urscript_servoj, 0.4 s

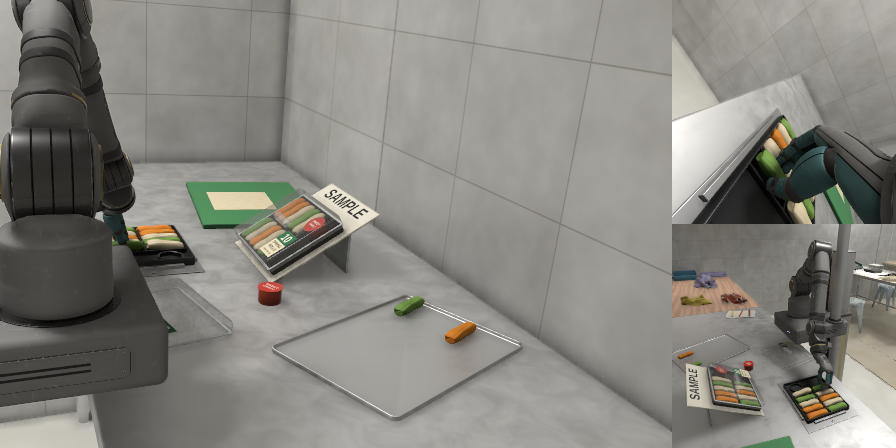R joints -87 41 -16 114 -17 -21 3, 203 469 31, 26 10 -96, 0 99 11, 15, tips 12 26 105, 18 53 105, 3 54 105. Torso joints 569. Base. Camera 13 -848 510, 41 86 -30, 91 -41 9
servoj([-1.5206, 0.7201, -0.2749, 1.9939, -0.2887, -0.3636, 0.0574])
rq_move(208)
set_thumb([0.012, 0.026, 0.105])
set_index([0.018, 0.053, 0.105])
set_middle([0.003, 0.054, 0.105])
set_torso([0.569])
set_base([0.000, 0.000, 0.0000])

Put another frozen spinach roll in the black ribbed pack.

rq_move(202)
set_thumb([0.012, 0.023, 0.105])
set_index([0.018, 0.054, 0.105])
set_middle([0.004, 0.053, 0.105])
set_base([0.000, 0.000, -0.0002])
